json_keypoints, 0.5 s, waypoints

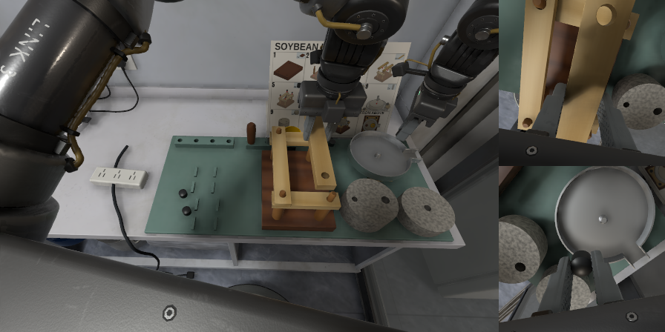R 589 -278 961, 0 1 -100, 94 -34 0, 22. L 492 -59 1004, 0 1 -100, 18 -98 -1, 35. Base. Head 12 55. Camera 120 15 1379, 56 12 -82, 21 -98 0
{"right": {"points": [588.7, -279.2, 1081.1, 569.0, -271.3, 961.2, 608.4, -285.4, 961.1]}, "left": {"points": [492.5, -60.0, 1124.0, 497.1, -86.3, 1003.8, 487.0, -32.1, 1004.1]}, "base": [0.0, 0.0, 0.000], "head": [0.211, 0.960]}

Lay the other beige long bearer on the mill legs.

{"right": {"points": [589.1, -279.1, 1081.1, 579.7, -274.9, 961.1, 598.5, -281.7, 961.1]}, "left": {"points": [500.8, -95.1, 1079.7, 502.5, -104.4, 959.7, 498.9, -84.7, 959.8]}}
